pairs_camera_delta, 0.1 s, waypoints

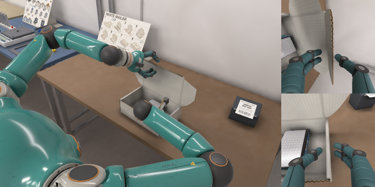R 118 118 936, 46 25 85, 74 41 -53, 29, tips 0 -24 145, 12 22 147, -12 23 146. L 60 -122 923, 72 7 69, 39 -86 -32, 34, tips 0 26 145, 12 -24 147, -12 -25 147. Base. Camera 1577, 1 -80 -60

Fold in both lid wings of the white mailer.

R: position x=+0 y=+0 z=+0 rotation rx=-0.3 ry=-0.1 rz=+0.3 grip=+4 thumb thumb_x=+0 thumb_y=-2 thumb_z=+0 index index_x=+0 index_y=+2 index_z=+0 middle middle_x=+0 middle_y=+2 middle_z=+0 | L: position x=+0 y=+0 z=+0 grip=+1 thumb thumb_x=+0 thumb_y=+0 thumb_z=+0 index index_x=+0 index_y=-1 index_z=+0 middle middle_x=+0 middle_y=+0 middle_z=+0 | base forward=+1 left=+0 turn_left=+0.0
